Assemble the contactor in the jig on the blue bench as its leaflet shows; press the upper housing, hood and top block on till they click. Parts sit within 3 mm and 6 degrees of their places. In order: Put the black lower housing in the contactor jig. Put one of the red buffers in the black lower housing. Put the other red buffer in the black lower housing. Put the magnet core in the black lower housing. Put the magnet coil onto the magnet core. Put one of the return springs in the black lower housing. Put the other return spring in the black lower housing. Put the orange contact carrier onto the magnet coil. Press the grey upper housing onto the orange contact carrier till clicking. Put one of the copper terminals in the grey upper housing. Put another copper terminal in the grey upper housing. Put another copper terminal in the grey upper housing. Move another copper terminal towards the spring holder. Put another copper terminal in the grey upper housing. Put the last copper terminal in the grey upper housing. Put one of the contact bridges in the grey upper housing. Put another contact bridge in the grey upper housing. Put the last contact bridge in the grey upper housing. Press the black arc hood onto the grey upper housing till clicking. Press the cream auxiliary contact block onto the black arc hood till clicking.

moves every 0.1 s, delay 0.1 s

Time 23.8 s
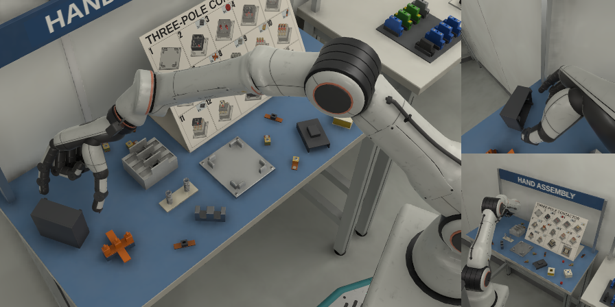C552 R414757427480582447406499534072t522503677i522630678m509562605r486558593l469555584e543661416

hold
hold
hold
R501489499501500499500
R500481498504500498500
R499479494510500497500
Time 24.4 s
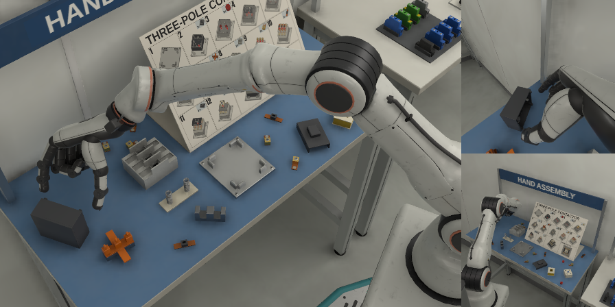C552 R414754427481583448406500534072t522503677i522630678m509562605r486557594l470555585e544660415

R498485491515500494500
R497486490518500493500
R497488490519500493500
R497491490519499493500
R497494490519499493500
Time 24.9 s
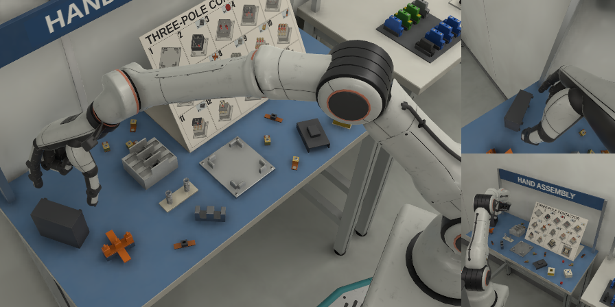C552 R413748424490596473406500535072t522503677i522630678m509562605r486557594l470555585e546654407

R497494490519500493500
R497495490520500493500
R497496490521499493500
R497497489521499492500
R497498487524500491500
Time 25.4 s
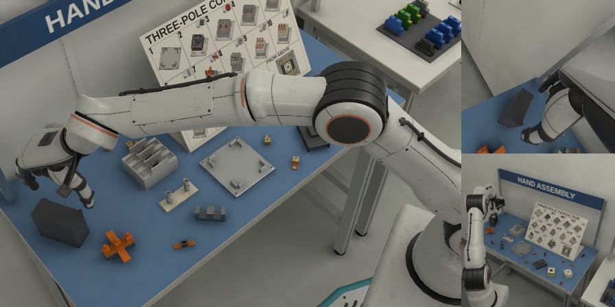C552 R411746420503600508406500534072t522503677i522630678m509562605r486557594l470555585e542655396

R496498486527500490500
R495499485529499489500
R495501485532499488500
R495504484533499488500
R495506484532499489500
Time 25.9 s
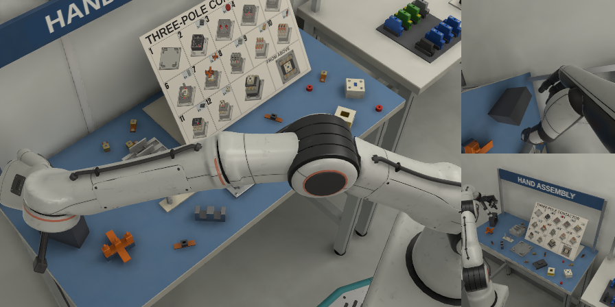C552 R409745415520581555406500534072t522503677i522630678m509562605r486557594l470555585e532667383

R497509489525500491500
R500513493516500494500
R502511498508500497500
hold
R502500501501500499500
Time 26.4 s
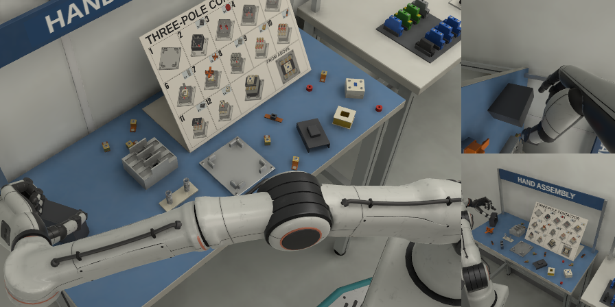C552 R408748412527558577406499534072t522503677i522630678m509562605r486557594l470555585e523688372

hold
hold
R502505502
R502511502
R502514502
